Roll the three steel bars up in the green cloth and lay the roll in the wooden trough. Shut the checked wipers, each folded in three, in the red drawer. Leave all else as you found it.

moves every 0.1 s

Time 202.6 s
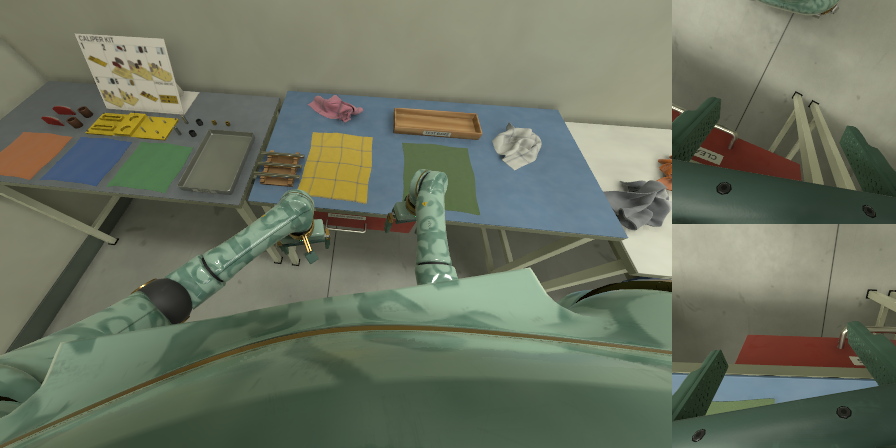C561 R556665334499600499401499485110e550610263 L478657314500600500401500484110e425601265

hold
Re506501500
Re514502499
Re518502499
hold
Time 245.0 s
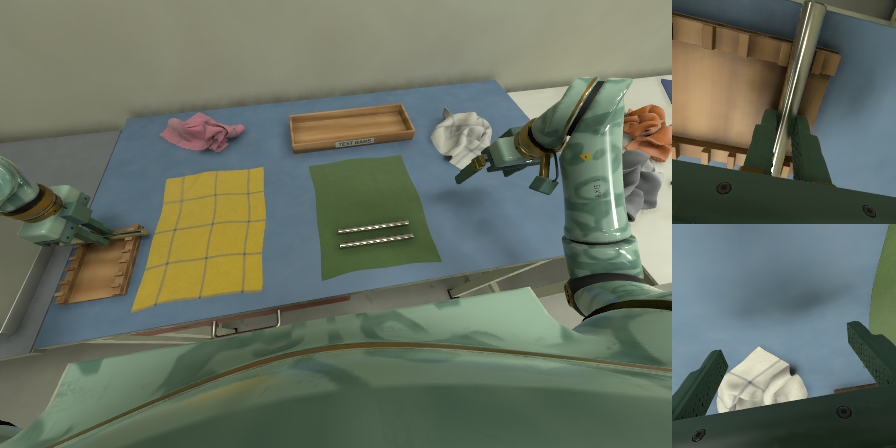C561 R587604338496597525401500483110e608591267 L364620306500600500484500599016e371569234

L500499500500500500494
hold
L500499500500500500494
hold
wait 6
L501494499
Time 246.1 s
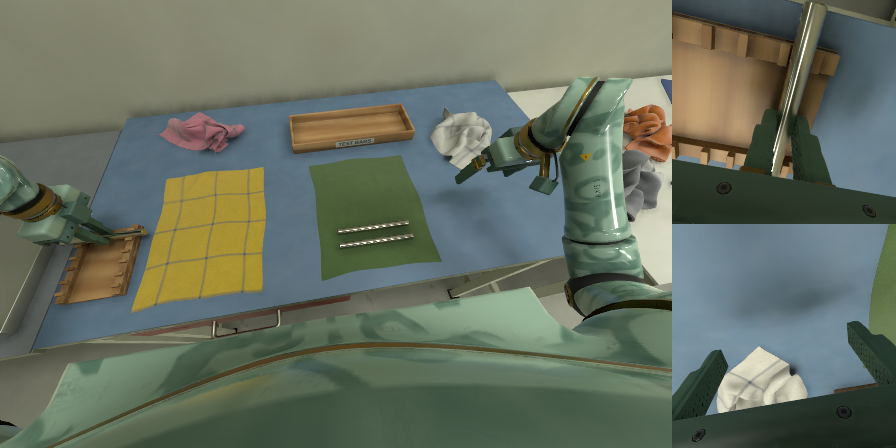C561 R587604338496597525401500483110e608591267 L364620306500600500484500599015e372569234

L501488499
L501484500
L501482500
L502483500
L503486499
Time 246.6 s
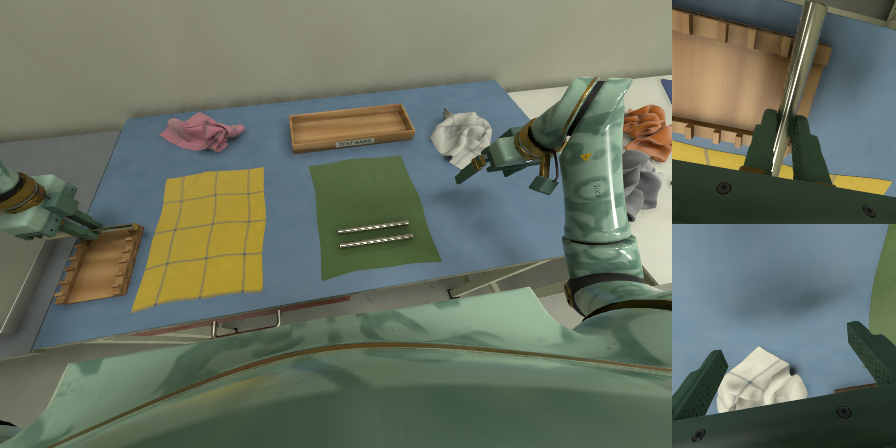C561 R587604338496597525401500483110e608591267 L365612306500600500484500599015e369565234

L504490499
L507493500
L514495500
L520496499
L525496498
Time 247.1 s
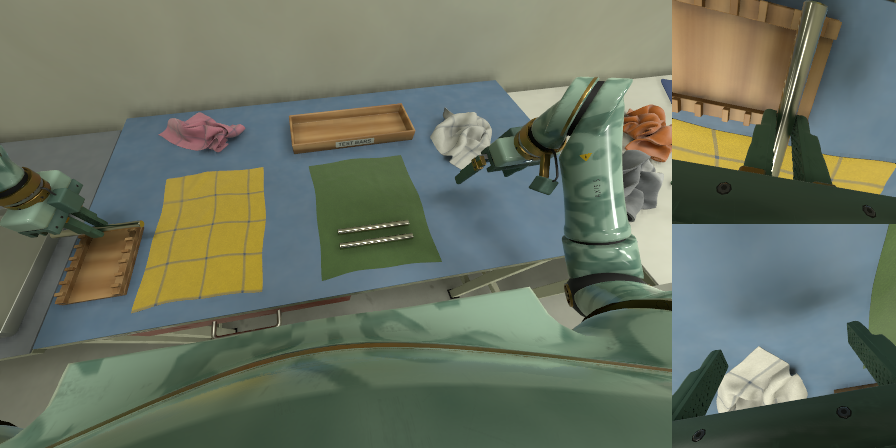C561 R587604338496597525401500483110e608591267 L371609306500600500484500599015e369563234

L530496498e501502501
L535496498e502504503
L539496498
L542496497
L544497497
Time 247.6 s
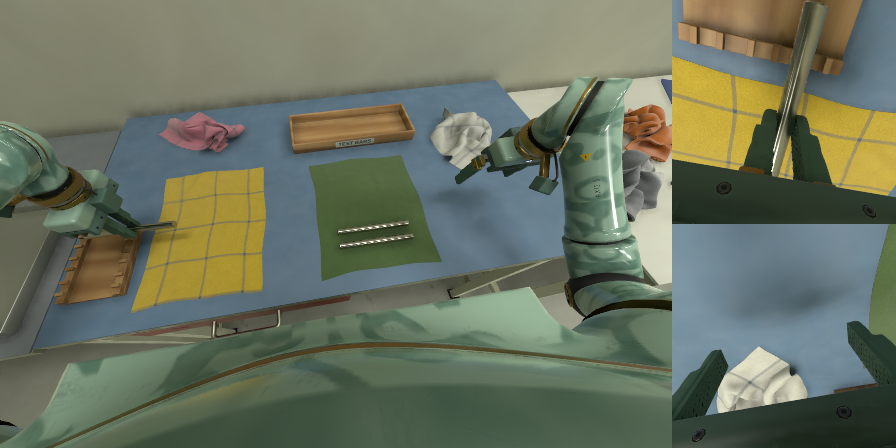C561 R587604338496597525401500483110e608591267 L393608305499600500484500599015e369564237

L547497497
L549497497
L549497497e511510522
L550498497
L550498497
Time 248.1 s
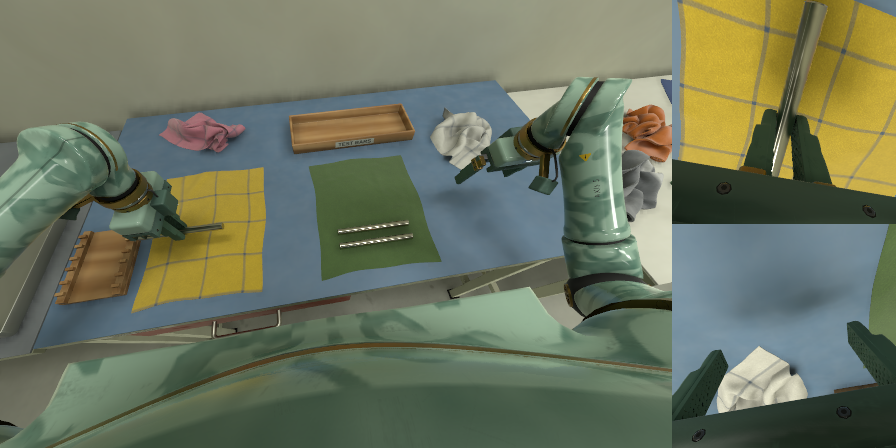C561 R587604338496597525401500483110e608591267 L420607303499600500484500599015e374568248

L549498497
L547498498
L545498498e520507530
L544498497
L543499497
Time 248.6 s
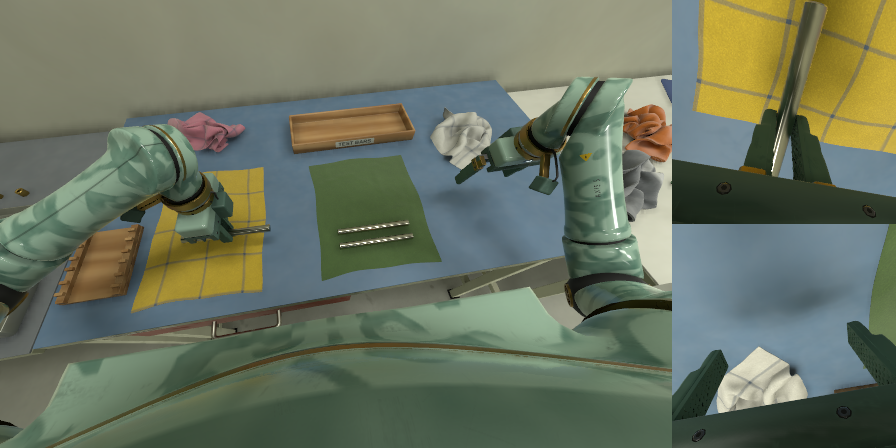C561 R587604338496597525401500483110e608591267 L445607302500600500484500599015e384571264

L544499498
L548500497e532505530
L551501497e538506529
L553502496e541504529
L553502497e544503527
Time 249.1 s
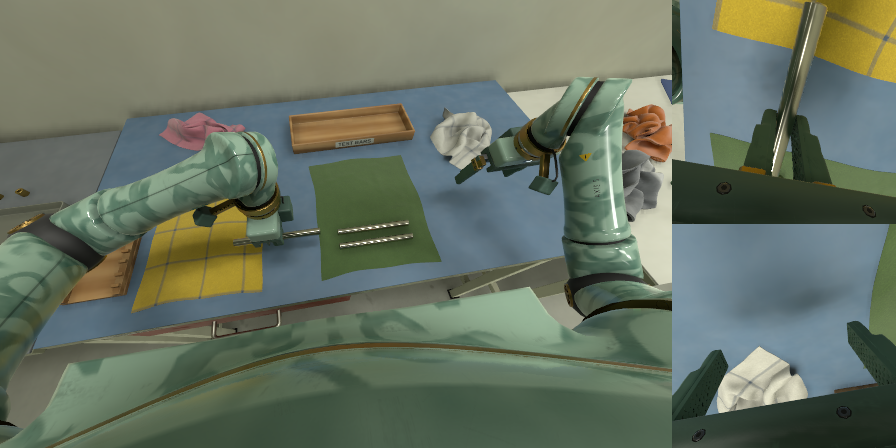C561 R587604338496597525401500483110e608591267 L473608301499600500484500599015e403573281

L554503497e547503523
L554503497e549503518
L553503497e549504513
L551503497e548504509
L549504497e546504504
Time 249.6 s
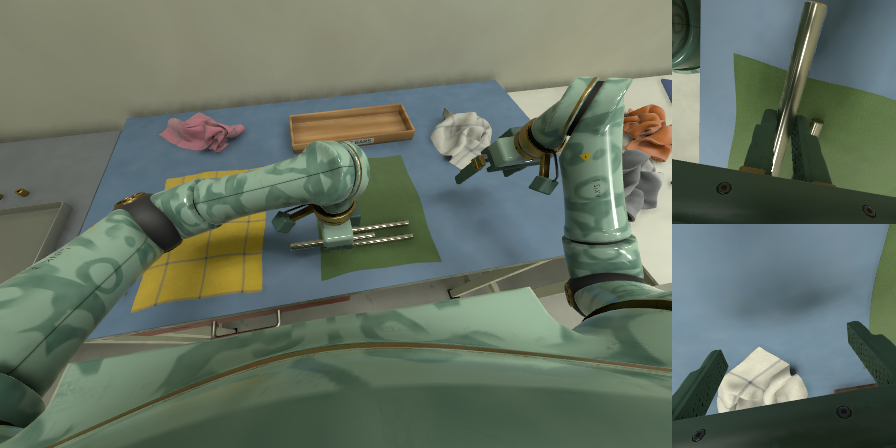C561 R587604338496597525401500483110e608591267 L502611299499600499484501599015e430574291

L545505497e543505500
L540505497
L534505498
L529505499
L522505499
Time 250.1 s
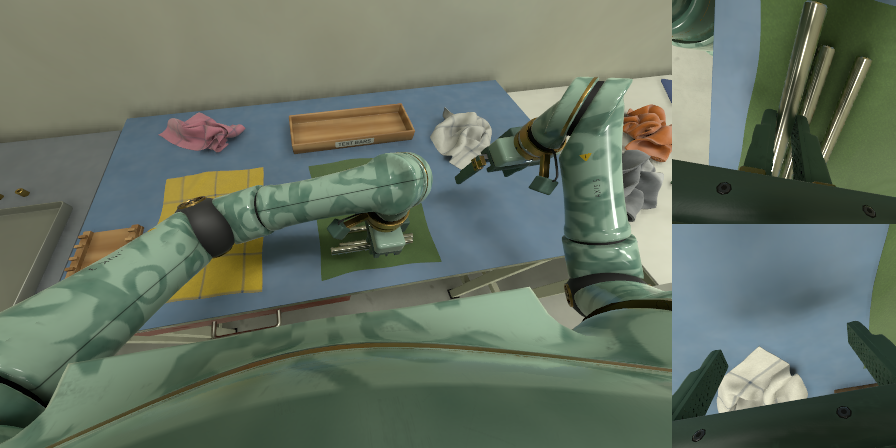C561 R587604338496597525401500483110e608591267 L521614298500600499484501599015e450576290

L514505499e515507493
L508505499
L503506500
L502508500
L502509500
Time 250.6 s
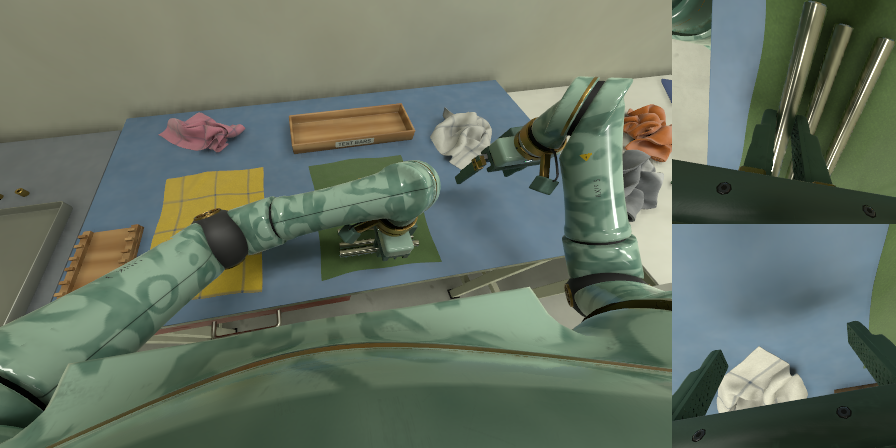C561 R587604338496597525401500483110e608591267 L525618298500600499484501599015e455579287

L502509499
L501508499
L501508499
L500507500
L500504500
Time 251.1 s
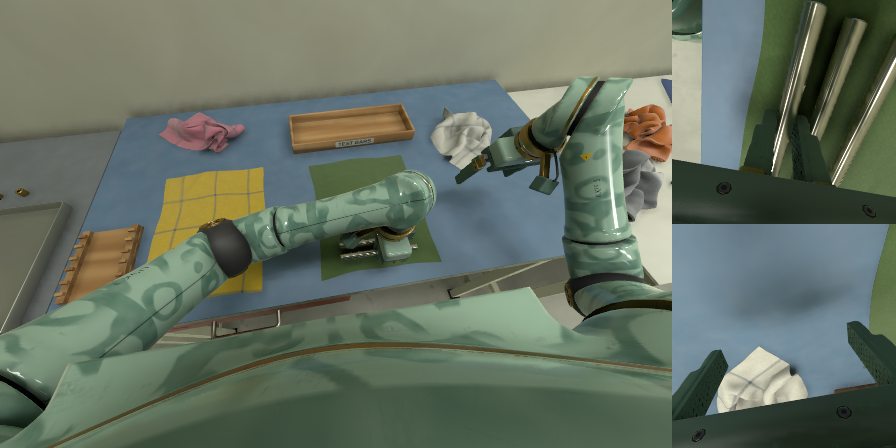C561 R587604338496597525401500483110e608591267 L525623298500600499484501599015e456582284

L500502500
L500501500
hold
L500499500
L500499501
L500499502
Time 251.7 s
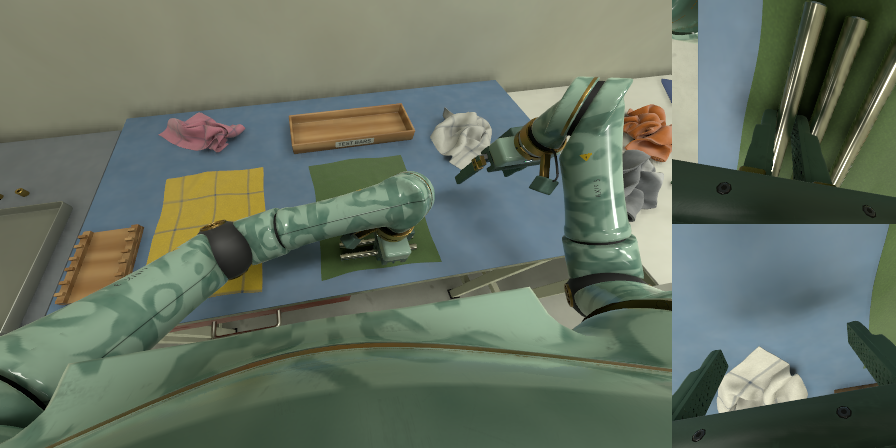C561 R587604338496597525401500483110e608591267 L525624298500600499484501599015e456583283

L499499502
L499499502
L499499503
L500498503
L500498503
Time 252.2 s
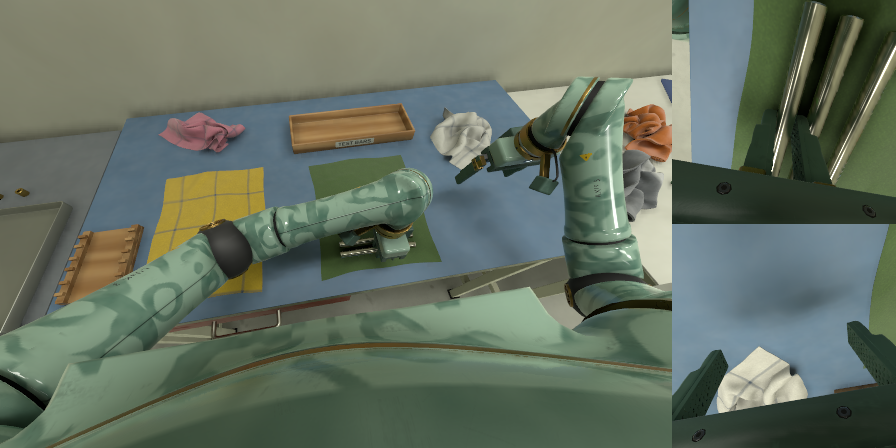C561 R587604338496597525401500483110e608591267 L525624300500600499484501599015e456583284

L499499503
L499499503501500500500
L499499503
L499499502
L499499502
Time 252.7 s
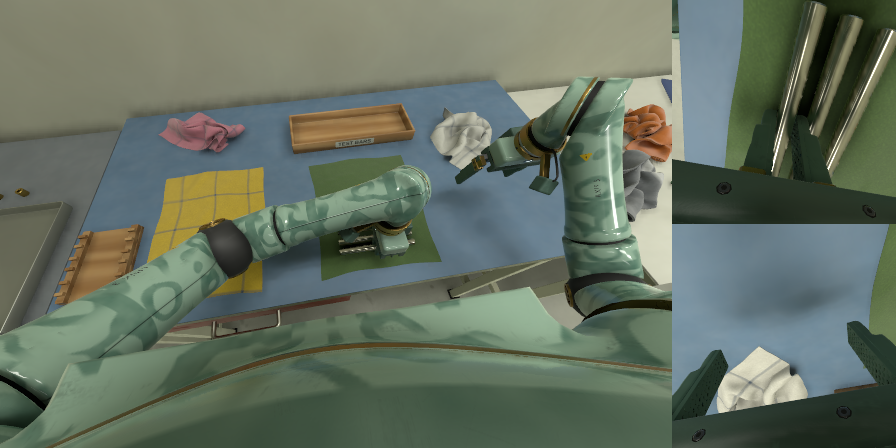C561 R587604338496597525401500483110e608591267 L525624302500600500484500599015e456582284

L500499503
hold
L500498501
L499498501
hold
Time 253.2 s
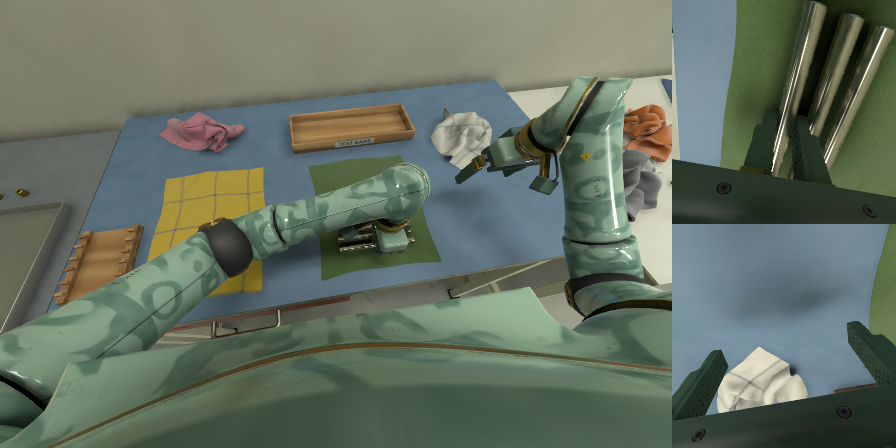C561 R587604338496597525401500483110e608591267 L525624303500600500484500599015e456582284

hold
hold
hold
L500499500
L500499501
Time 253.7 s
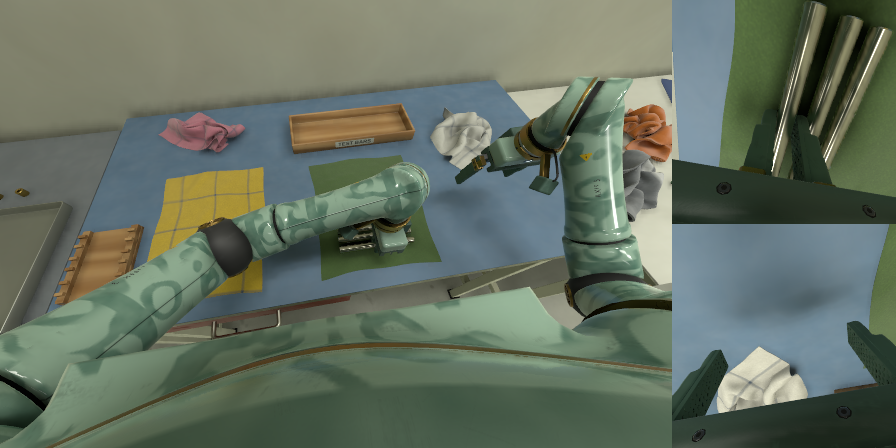C561 R587604338496597525401500483110e608591267 L525624303500600500484500599015e456582284

L500499501
L500499501
hold
hold
hold
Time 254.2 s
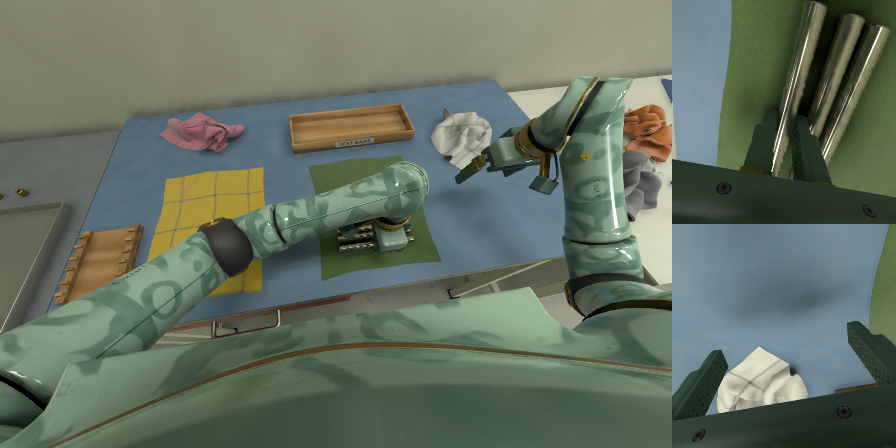C561 R587604338496597525401500483110e608591267 L525624304500600500484500599015e456582284

L500500499500500500510
L499500499500500500505
L499500500
hold
hold
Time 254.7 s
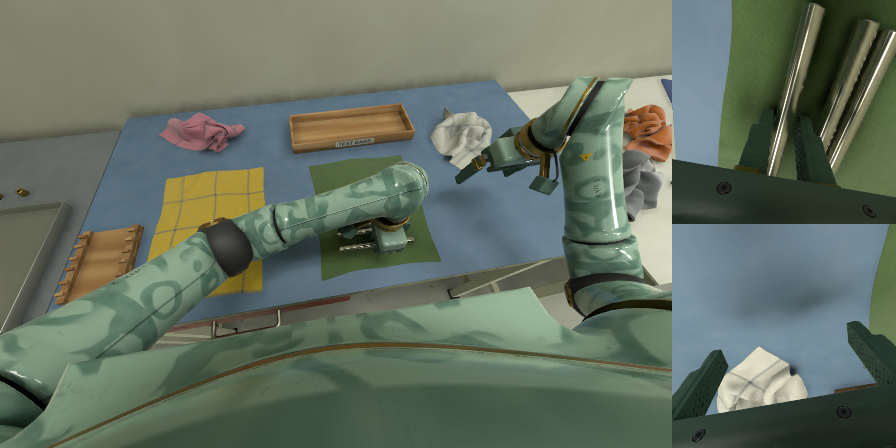C561 R587604338496597525401500483110e608591267 L525624304500600500484500599020e456582284

hold
hold
L500496500
L500492500e501498501
L500489499e501496502
